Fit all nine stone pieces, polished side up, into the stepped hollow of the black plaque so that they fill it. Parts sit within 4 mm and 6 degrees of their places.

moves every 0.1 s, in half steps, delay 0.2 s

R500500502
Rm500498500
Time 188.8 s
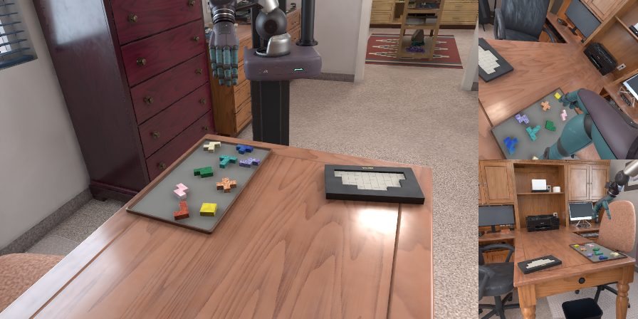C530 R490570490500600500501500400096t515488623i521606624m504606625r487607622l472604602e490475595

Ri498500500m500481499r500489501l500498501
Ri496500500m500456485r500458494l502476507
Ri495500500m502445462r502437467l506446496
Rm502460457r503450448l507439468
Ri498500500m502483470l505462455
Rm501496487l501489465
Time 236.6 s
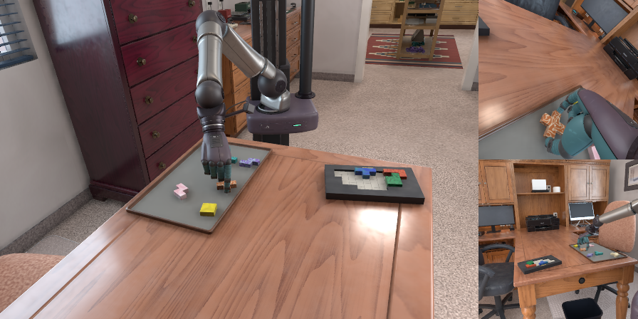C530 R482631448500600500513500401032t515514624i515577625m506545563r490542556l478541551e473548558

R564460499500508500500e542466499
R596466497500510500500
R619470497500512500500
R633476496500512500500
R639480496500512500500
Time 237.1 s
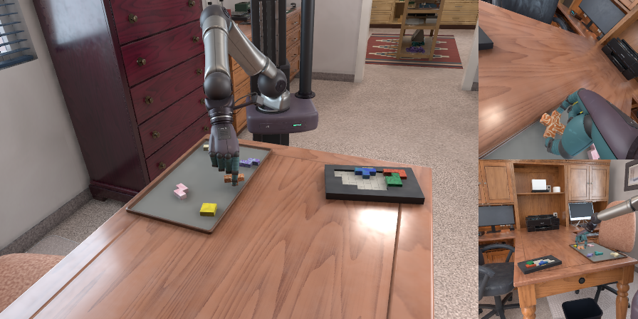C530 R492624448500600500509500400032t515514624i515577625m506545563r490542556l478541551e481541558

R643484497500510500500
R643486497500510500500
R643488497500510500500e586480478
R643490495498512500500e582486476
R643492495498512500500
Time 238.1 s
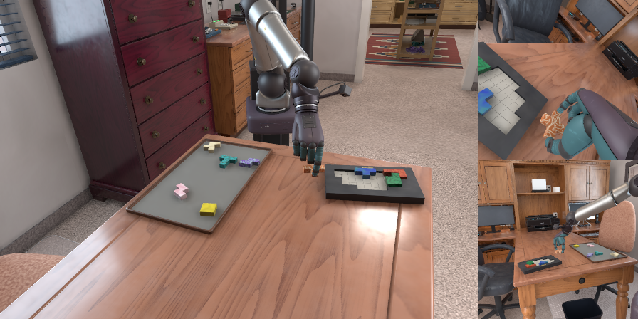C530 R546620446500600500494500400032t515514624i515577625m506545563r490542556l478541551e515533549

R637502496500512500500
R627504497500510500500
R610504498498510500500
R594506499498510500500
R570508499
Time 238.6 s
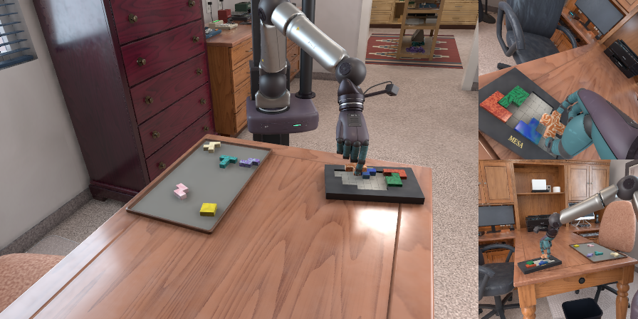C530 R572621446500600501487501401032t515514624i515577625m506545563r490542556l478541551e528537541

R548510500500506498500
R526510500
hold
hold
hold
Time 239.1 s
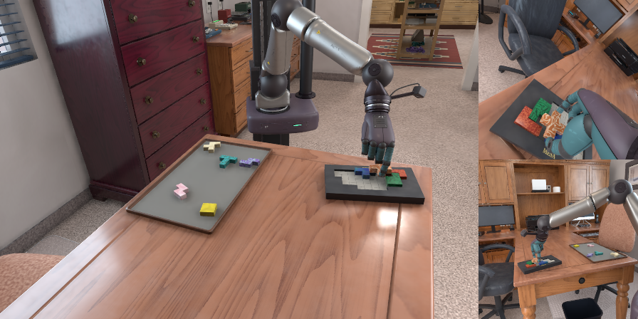C530 R584623445501600500482501402032t515514624i515577625m506545563r490542556l478541551e534540538

R500498502
hold
hold
hold
R498498502
R496498502
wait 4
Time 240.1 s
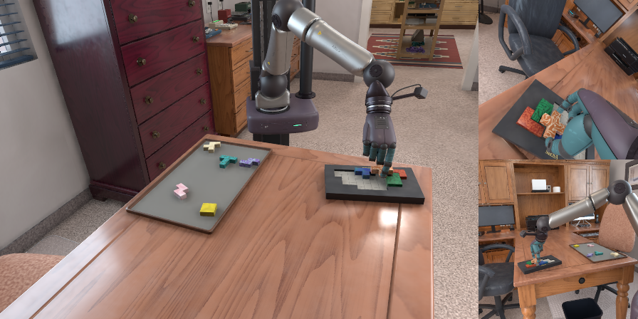C530 R584623445501600500482501402032t515514624i515577625m506545563r490542556l478541551e534540538

hold
R498500502
R498502502
R498506502
R498508502
R498510502
R498512502
R498512502
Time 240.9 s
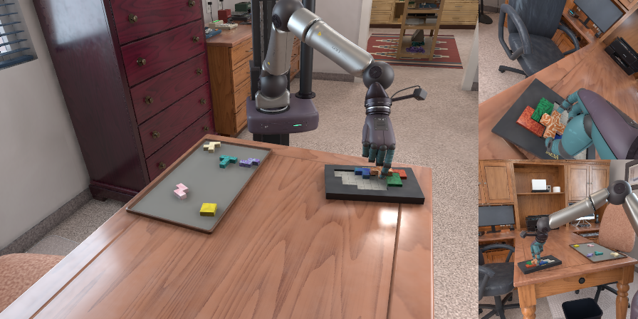C530 R584625445501600501482501402032t515514624i515577625m506545563r490542556l478541551e534540538

R500510502
R500506502
hold
R500500502500502500500
hold
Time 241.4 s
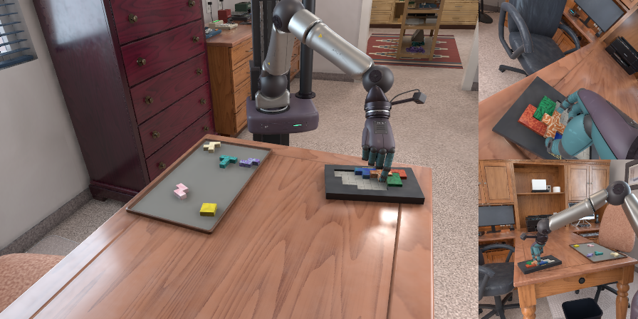C530 R584627445501600501482501402032t515514624i515577625m506545563r490542556l478541551e534541537

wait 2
R496498502t501511499i501490499r500501500
Rt500504500i500497500
R496500502t500499500i500501500r500499500
Rt500497500i500503500r500499500
Rt500495500i500504500
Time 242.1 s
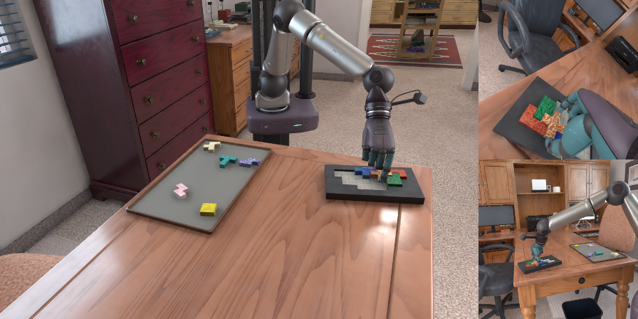C530 R584627446501600501482501402033t515514624i515578625m506545563r490543556l478541551e535541537

hold
Rt500498500i500503500m500499504r500500503l500500502
R500496502m500498507r500499504l500499503
R500480502m500498507r500497504l501498506
R494464502m500500506r500499506l500499503
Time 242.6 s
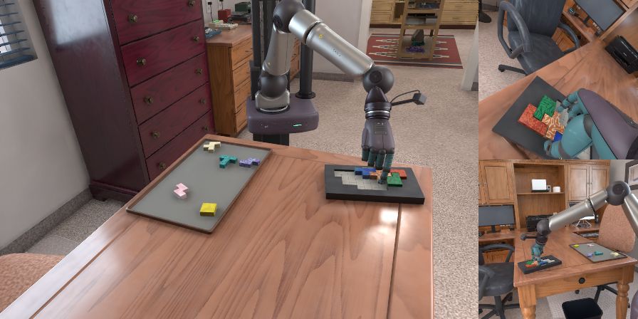C530 R584627445501600501482501402039t515509624i515583625m506543567r490541559l478541553e535541537

R468462496t500501500m500501505
R436472491l500500502e461488511
R403484485500498500500r500500502
R379492481
R363494478l500500502
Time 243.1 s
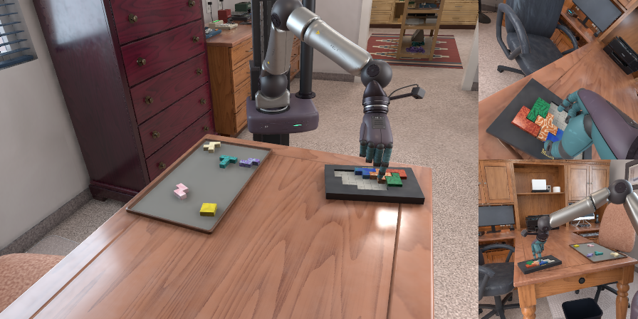C530 R577622444501600501482501402039t515510624i515584625m506543574r490540565l478540557e530539539

R357496475
R353498475
R353498475l501499501e431502509
R351498475498498500500
R351498475
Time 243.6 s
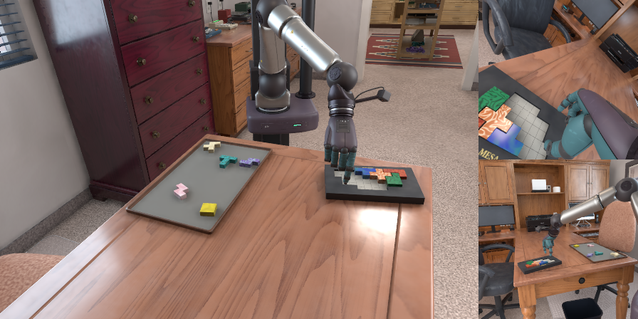C530 R554622439501600501483501402039t515510624i515584625m506543574r490540566l478540559e518537542

R351498475
R353500477
R353500477
R353502477e424528494
R351500475500498502500
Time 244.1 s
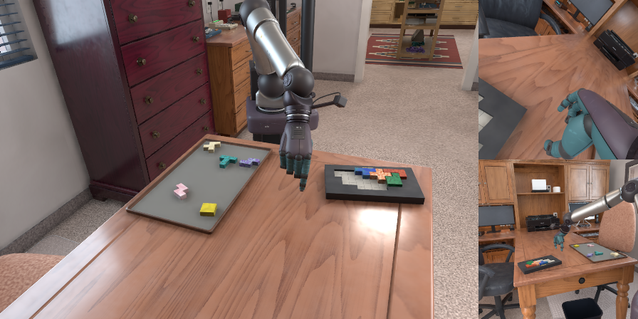C530 R526622434501600500483500401039t515510624i515584625m506543574r490540566l479539560e505539542

R351502475
R353504475
R355504475
R361506478
R369508478
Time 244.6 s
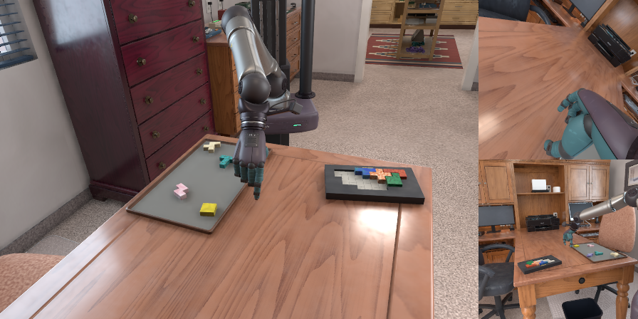C530 R498622428500600501484501401039t515510624i515584625m506543574r490540566l479539560e491546540

R383510481e441554488
R401512485498498500500
R425514488
R446514494
R468510498
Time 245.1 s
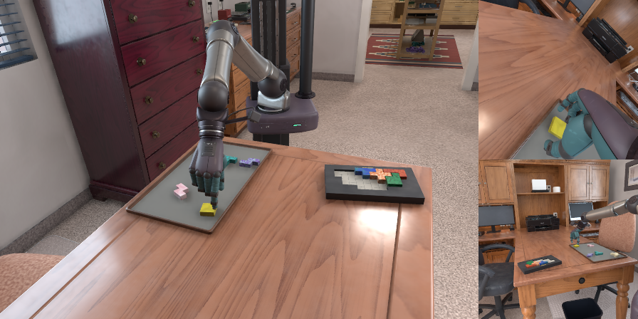C530 R475624423500600500485500401039t515510624i515584625m506543574r490540566l479539560e480556538

R484506499
hold
hold
hold
hold
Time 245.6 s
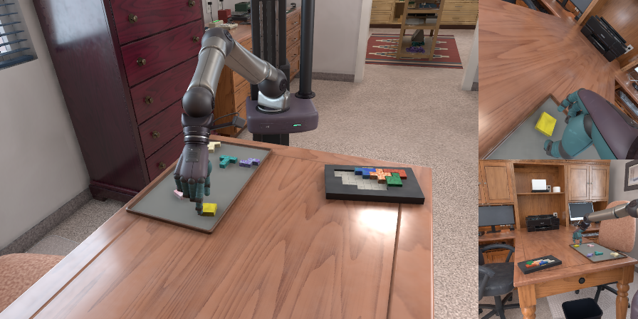C530 R469626422500600500485500401039t515510624i515584625m506543574r490540566l479539560e478558537

hold
R502498502
R504498502
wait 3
R502508500t500505500i500495500
R502520500
R502526502t500505500i500495500
R500522502t500504500i500495500
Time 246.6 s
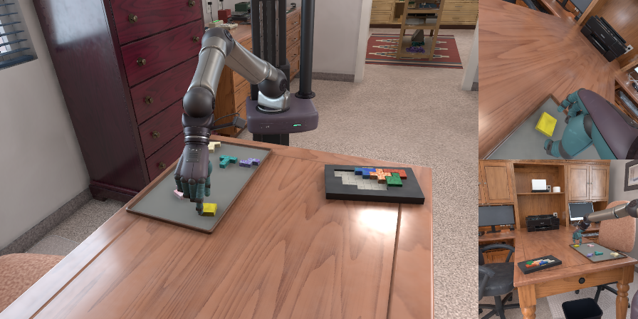C530 R470628422500600500485500401032t515514624i515579625m506543574r490540566l479539560e478558537

R500514502t500504500i500495500
Ri500495500
Rt500504500i500494500
Ri500494500
Rt500504500i500494500
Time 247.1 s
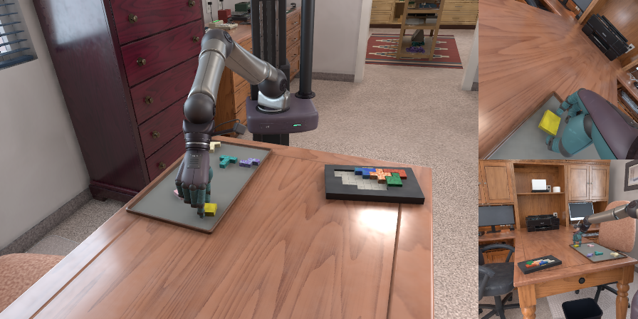C530 R470631422500600500485500401025t515519624i515573626m506543574r490540566l479539560e478559537

Rt500504500i500494500
Rt500504500i500497500
Ri501495499l500500499
Rt501508498i502490497m500500497r500501498l500500498
Rt501512497i502486496r500500497l501500497
Ri501488497m500500497r500500497
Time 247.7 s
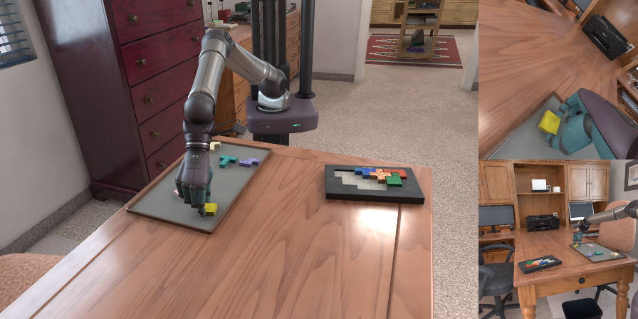C530 R470631422500600500485500401019t515521624i515568626m506543574r490540566l479539559e478559537

Rt501514498i501488497m500500497r500500497l501501497
Rm500500497r500500497
Ri502487497m500500497r500500497l500500498
R502496502m500500497r500500497l500500498
R506482502
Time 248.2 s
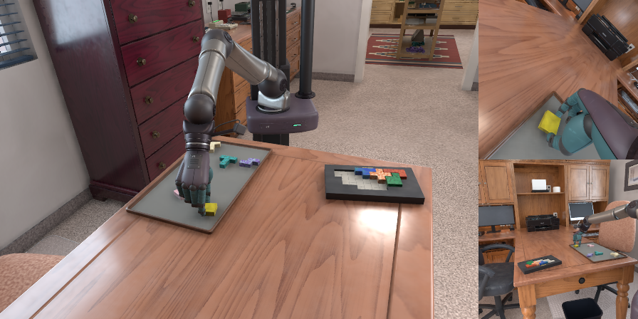C530 R470631422500600500485500401018t515522624i515567625m506544569r490540561l479540555e478559537

R514468503m500500497r500501497l500501498
R540458505
R570458509
R603464512m500501498r499501499l500501499
R625470515500502500500
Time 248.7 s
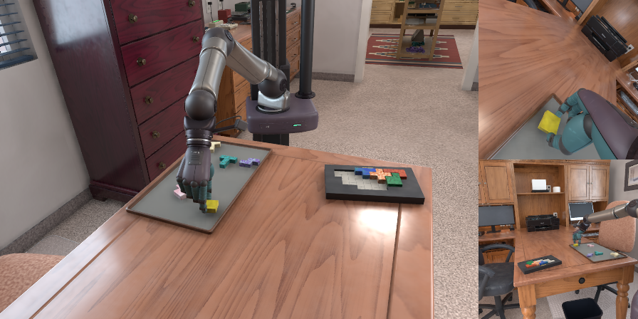C530 R473626423500600500485500401018t515522624i515567626m506544564r491541557l479540552e481556538

R641476517e566452505
R645482517r500502499l500501499
R649486517
R649488517500502498500
R651490517
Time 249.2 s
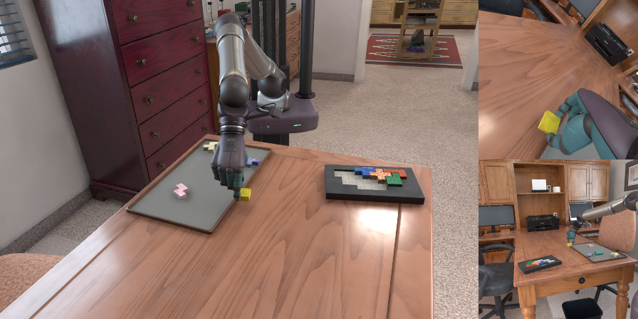C530 R497622425500600500484500401019t515522624i515567626m506545563r490543556l478542551e493546539

R651490517
R651494517
R651496517e569486489
R651496517e567492487
R651498517500502498500e567496485
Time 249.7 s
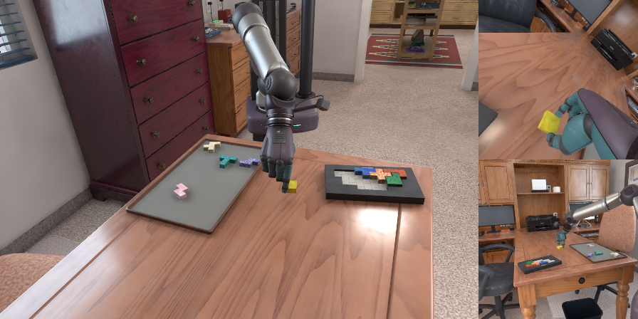C530 R526620429501600500484500401019t515522624i515567626m506545563r490543556l478542551e508541539

R649498517e569500483
R649500517e571504483
R643502517e570510481
R637504516e566514479
R619504515
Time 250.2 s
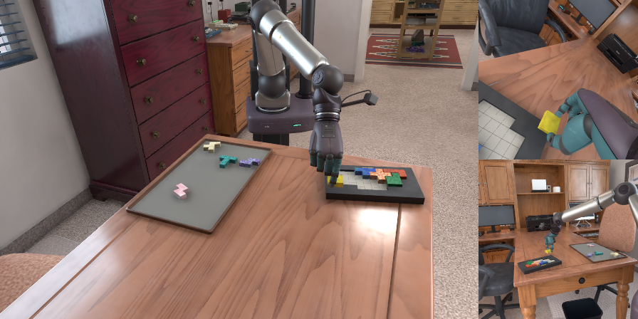C530 R555620432502600500483500401019t515522624i515567626m506545563r490543556l478542551e521541536

R601506514
R577510510500502498500
R554512508
R530510504
hold
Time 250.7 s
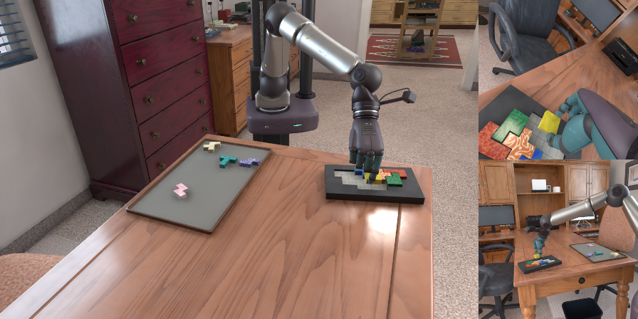C530 R577622435502600500482500402019t515522624i515567626m506545563r490543556l478542551e531543533

hold
R500498502
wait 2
Rt502513497
hold
R496498502
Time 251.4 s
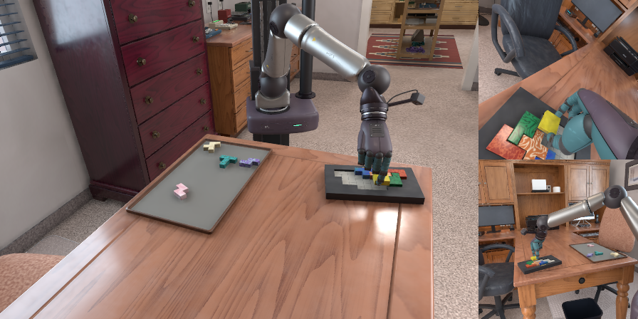C530 R578623435502600500482500402019t515522624i515567626m506545563r490543556l478542551e532544533

hold
hold
R496498502
R496500502500498500500
R494502502
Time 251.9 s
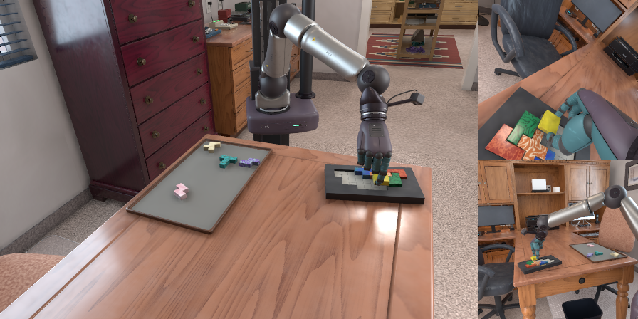C530 R578623435502600500482500402019t516522624i515567626m506545563r490543556l478542551e531544533

R496504502
R498508502
R498510502
R500512502
R498514502
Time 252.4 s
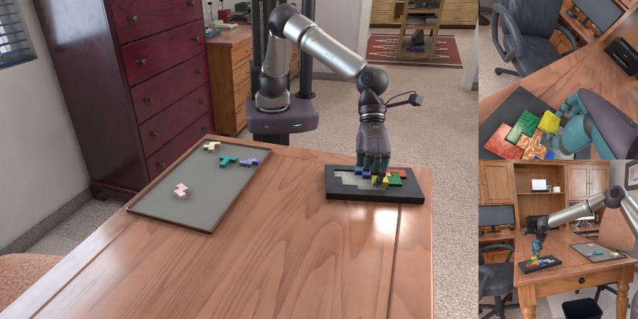C530 R578624435502600500483500402019t516522624i515567626m506545563r490543556l478542551e531544533

R500512502
R500508500
R500502500500498498500
hold
hold
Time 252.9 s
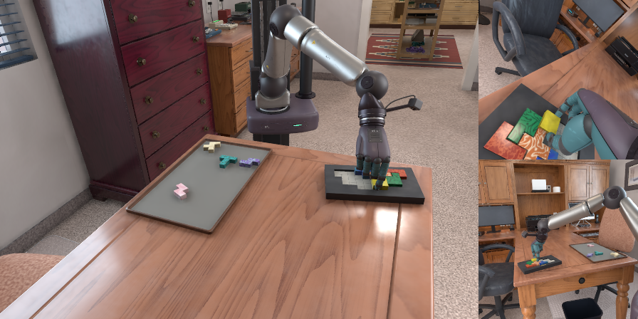C530 R578627435502600500483501401019t516522624i515567626m506545563r490543556l478542551e532545532

R498498502500500500500
hold
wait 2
R500500502t500507499i500493499
Rt501500500i500499500
Rt500498500i500502500
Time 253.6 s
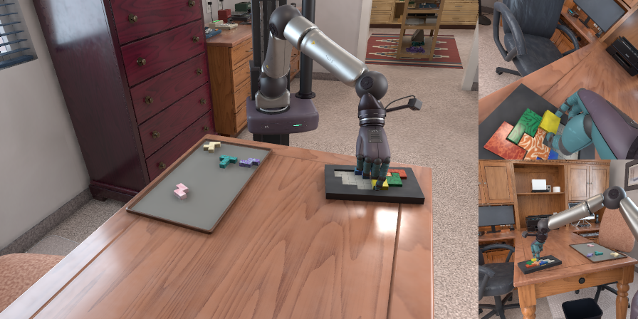C530 R578627435503600500483501401019t516522624i515568626m506545563r490543556l478542551e531545532

Rt500496500i501504500
Rt500496500i501504500
Rt500498500i500505500m500500501r500499501l500500501
Rt500501500m500499506r500498504l500498504
R498496502m500498507r500499503l500499503
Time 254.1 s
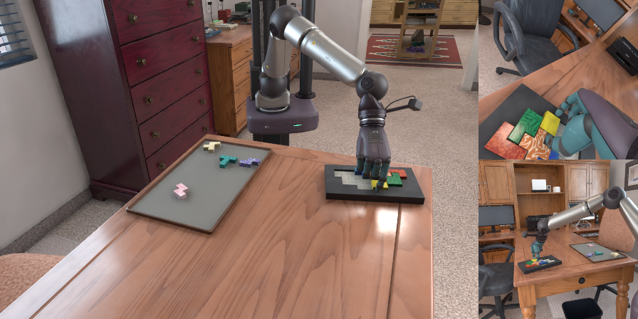C530 R578627435503600500483501401026t516517624i516573626m506545563r490543556l478542551e532545532

R498480502m500499507r500499506l500499504
R494464504t499500500m500500506l500500503
R469462518500504500500t499500500l500500503
R437472533500506500500r500500502
R404484551500508500500r500500502l501500501
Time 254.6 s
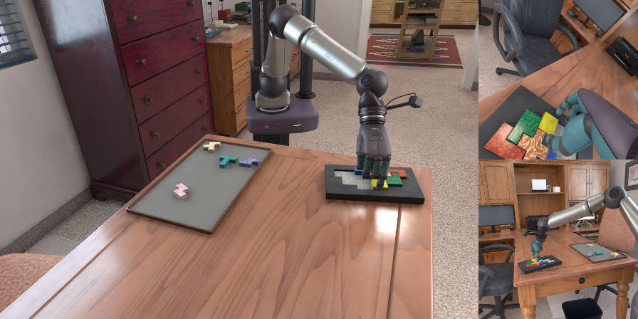C530 R577624435503600500483501401025t515519624i515575626m506543573r490541563l478541557e531543533

R381492563500510500500r500500502l501500501e449450570
R370494570500510500500e446450578
R364496574500510502500r500499501l500499501
R362498576500510502500
R360498576500510502500
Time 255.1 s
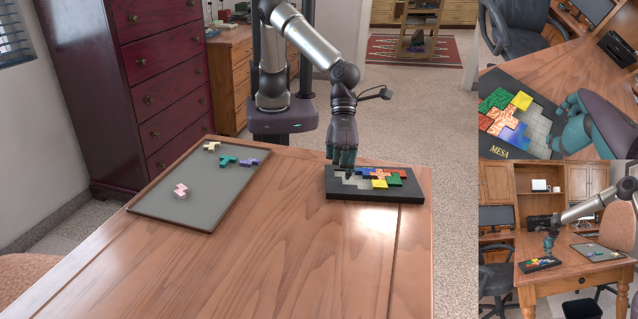C530 R556622446503600500477500403025t515519624i515575626m506543574r490541565l478540558e522534546

R360500576500510502500l501499501
R362500576502508502500
R362500576502508500500
R362500574502508500500
R362502574500510500500
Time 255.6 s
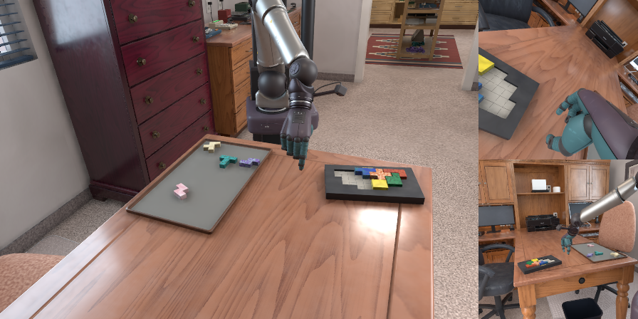C530 R530622459501600500472500404025t515519624i515575626m506543574r490540566l479539559e516527563

R362502574500510502500
R362504576500510502500
R364506576500510502500
R366508572500510502500e487494545
R374508569500510502500
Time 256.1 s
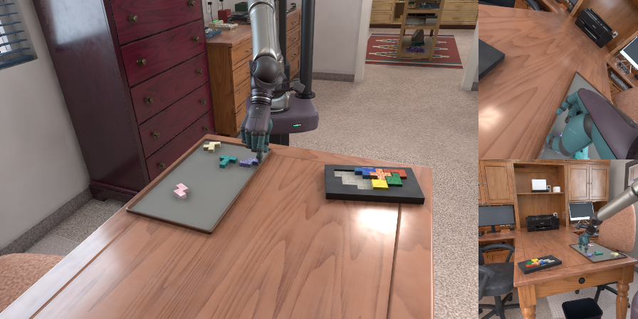C530 R503622473501600500466500406025t515519624i515575626m506543574r490540566l479539559e515524575

R387510562
R404512553500508502500
R427516541
R448516530500506500500
R469514518
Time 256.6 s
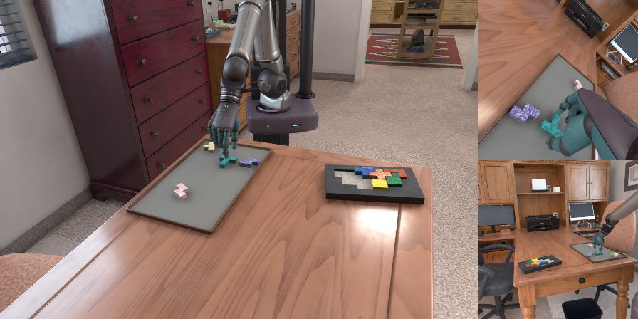C530 R482625483500600500460500408025t515519624i515575626m506543574r490540566l479539559e512524581

hold
hold
hold
hold
hold
hold
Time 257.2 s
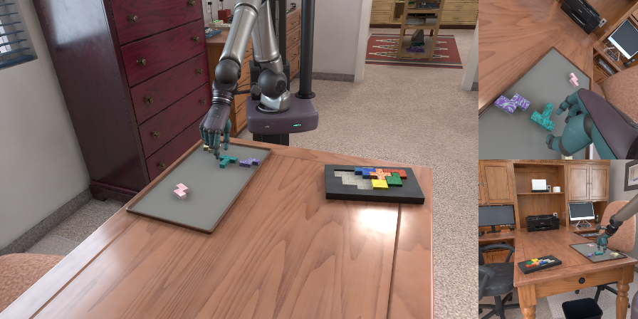C530 R478627485500600500459500409025t515519624i515575626m506543574r490540566l479539559e510524580

hold
R502500502
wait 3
R500510502t500505500i500493500
R500520502500500502500
R500526502t500505500i500493500
R500522500t500504500i500493500
R500514500t500504500i500493500
Rt500504500i500492500
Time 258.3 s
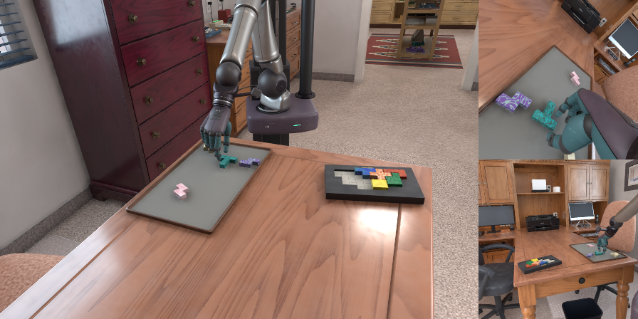C530 R478629486500600500459500409016t515524624i515568626m506543574r490540566l479539559e509525579

Rt500505500i501492500
Rt500505500i501492500
Rt500505500i501493499
Rt500504499i501494498
Rt501508497i502490496m500500498r500501498l500501498
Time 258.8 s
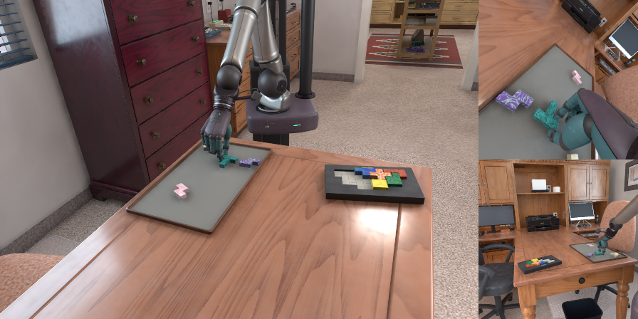C530 R478631485499600500459500409007t515529625i516558627m506543574r490540566l479539559e509525578

Rt501511496i502488495m500500497r500500497l501500497
Rm500500497r500500497l501500497
Rm500500497r500500497l501500498
Rt501510498m500500497r500500497l500500498
Rm500500497r500500497l500500498
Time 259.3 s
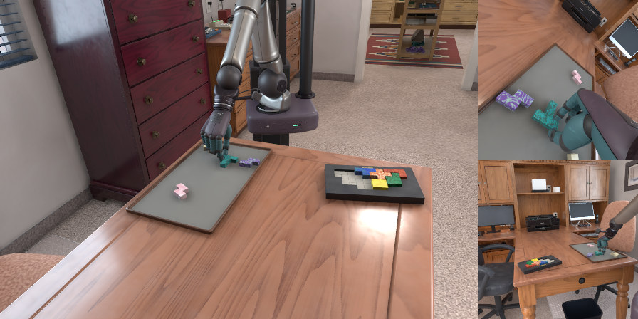C530 R478631485500600500459500409006t515529624i516557626m507543571r490540563l479539556e509525578

hold
Rt501511497i502490497m500500497r500500497l500501498
R500496502
R504482500
R512466495i501489496m500500497r500501498l500501498
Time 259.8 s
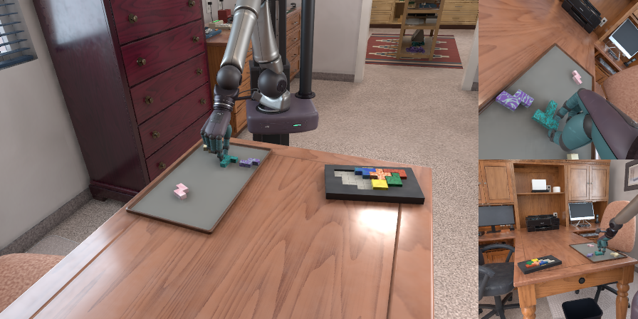C530 R478631485500600500459500409006t515529624i517557626m507544566r491540558l479540553e509525578

R537458483500496498500
R567458469500494498500
R598464453500490498500m500501499r499502499l500501499
R616472445498490498500
R629476440498490498500
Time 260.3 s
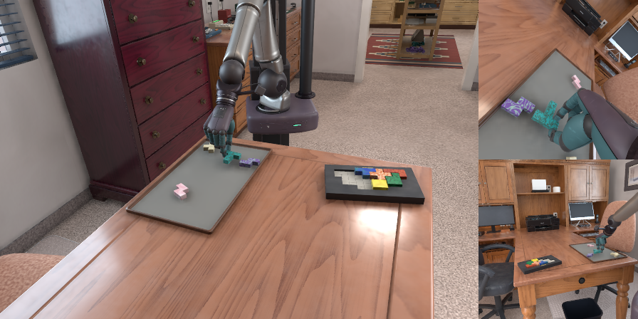C530 R484625483500600500461500408006t515529624i516557626m507544563r491541557l478541551e513524580

R635482436498490498500
R639486434498490498500
R641488434498490496500e500510450
R641492434498490496500
R639494434498490496500
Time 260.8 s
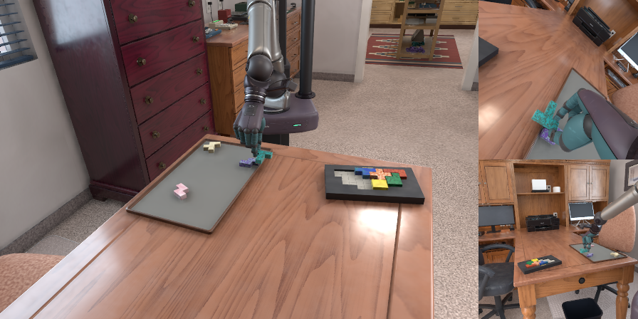C530 R509621471501600499467500406006t515529624i516557626m507545563r490542556l478542551e516524573

R639496434498490498500
R639496434498490498500
R639498434498490498500
R639500434498490496500
R635502436498490496500
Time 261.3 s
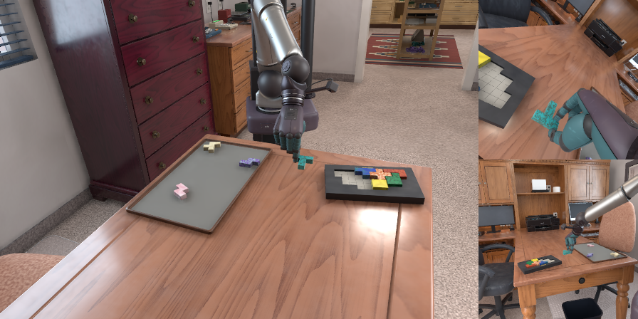C530 R539621457503600499474500403006t515529624i516557626m507545563r490542556l478542551e517528560

R629504440498492496500e528538418
R614506446498492498500
R598506455498492498500
R573510467498492498500
R552512478
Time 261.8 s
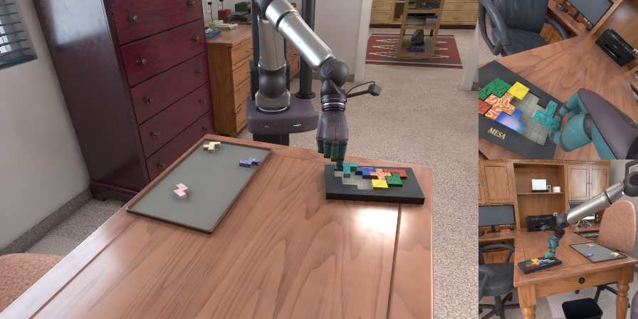C530 R561621447505600499479500402006t515529624i516557626m507545563r490542556l478542551e523535545

R529510488
hold
hold
hold
hold
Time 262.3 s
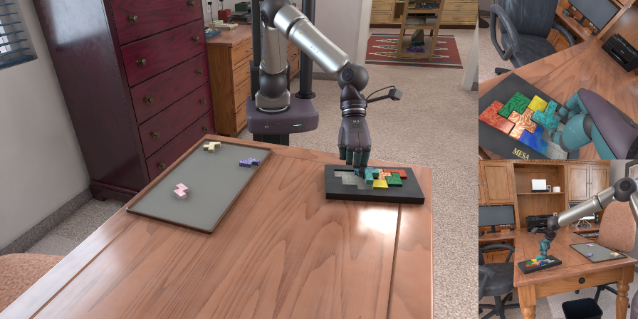C530 R570624443506600499482500402006t515529624i516557626m507545563r490542556l478542551e526537541

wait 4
R496496502
hold
hold
R498498502
hold
hold
R498500502
R496502504t503510498r500501500
R496504504498502498500
R496506502
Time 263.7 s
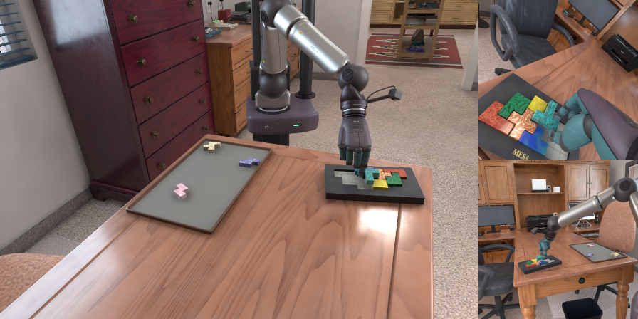C530 R570624443506600498482499402006t515529624i516557626m507545563r490542556l478542551e526537541

R496506502t501511497i502490497
R498510502
R498512502
R498514502
R498514502
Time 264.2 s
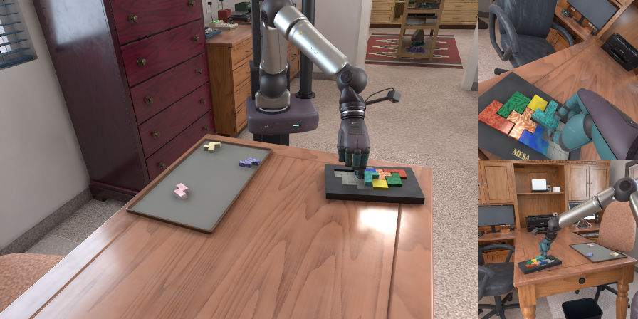C530 R569625443507600498481499402006t517530624i516557626m507545563r490543556l478542551e526537541

R500512502
R502508500500498500500
hold
R502502500
hold
